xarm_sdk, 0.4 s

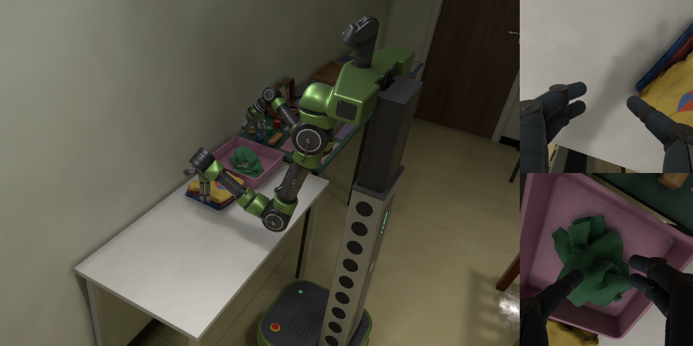R 599 -317 160, 0 0 -100, -84 -54 -1, 50, tips 0 -34 145, 12 33 147, -12 33 147. L 498 222 162, 0 -9 -100, 50 -86 8, 45, tips 0 32 146, 12 -30 147, -12 -30 147. Base. Camera -415 1513 1328, 39 -74 -55, -86 -51 8
right.set_servo_cartesian([599.1, -316.5, 160.2, -179.7, 0.1, -57.0])
right.set_gripper_position(335)
right.move_thumb(0.0, -34.0, 145.5)
right.move_index(11.5, 33.0, 146.8)
right.move_middle(-11.5, 32.6, 147.0)
left.set_servo_cartesian([498.3, 221.7, 162.3, 175.4, 2.7, 29.9])
left.set_gripper_position(300)
left.move_thumb(0.0, 31.5, 145.7)
left.move_index(11.5, -30.0, 147.0)
left.move_middle(-11.5, -30.2, 146.7)
base.move(0.0, 0.0, 0.0)

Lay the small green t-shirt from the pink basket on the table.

right.set_servo_cartesian([611.6, -332.7, 157.3, -179.7, 0.1, -59.5])
right.set_gripper_position(334)
right.move_thumb(0.0, -34.1, 145.4)
right.move_index(11.5, 32.5, 146.7)
right.move_middle(-11.5, 32.7, 146.9)
left.set_servo_cartesian([498.3, 221.8, 162.3, 175.4, 2.7, 29.9])
left.set_gripper_position(298)
left.move_thumb(0.0, 31.0, 145.6)
left.move_index(11.5, -29.9, 146.9)
left.move_middle(-11.5, -30.3, 146.7)
base.move(0.0, 0.2, 0.0)
